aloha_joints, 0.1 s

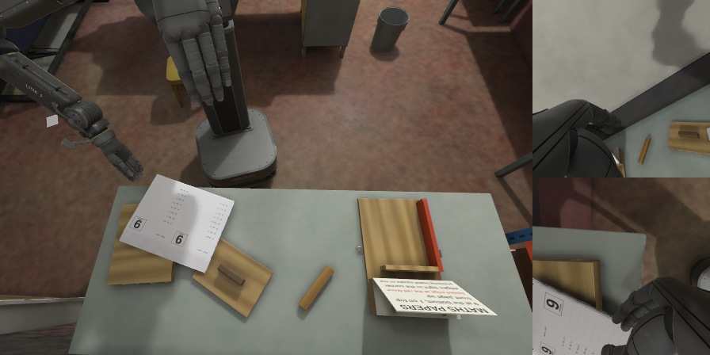R joints 22 86 -67 123 20 -23 -140, 421 -306 823, 82 52 -24, -12 -24 -96, 24, tips 13 21 104, 18 58 106, 3 58 105, -10 58 102, -23 60 92. L joints 143 10 -120 79 113 -68 60, 551 0 1250, 0 0 -100, -100 0 0, 81, tips 13 10 103, 18 -89 104, 3 -90 105, -11 -90 102, -24 -88 86. Torso joints 714. Base. Camera 830 36 1484, -41 6 -91, 24 97 -4
[2.503, 0.177, -2.095, 1.383, 1.964, -1.185, 1.052, 1.00, 0.013, 0.010, 0.103, 0.018, -0.089, 0.104, 0.003, -0.090, 0.105, -0.011, -0.090, 0.102, -0.024, -0.088, 0.086, 0.385, 1.492, -1.172, 2.147, 0.346, -0.404, -2.436, 0.29, 0.013, 0.021, 0.104, 0.018, 0.058, 0.106, 0.003, 0.058, 0.105, -0.010, 0.058, 0.102, -0.023, 0.060, 0.092, 0.714, 0.000, 0.000, 0.000]

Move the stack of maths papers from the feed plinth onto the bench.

[2.504, 0.177, -2.095, 1.384, 1.964, -1.185, 1.053, 1.00, 0.013, 0.010, 0.103, 0.018, -0.089, 0.104, 0.003, -0.090, 0.105, -0.011, -0.090, 0.102, -0.024, -0.088, 0.086, 0.364, 1.399, -1.182, 2.051, 0.295, -0.395, -2.432, 0.30, 0.013, 0.021, 0.105, 0.018, 0.058, 0.105, 0.003, 0.057, 0.105, -0.010, 0.059, 0.102, -0.023, 0.060, 0.092, 0.714, 0.000, 0.000, 0.000]
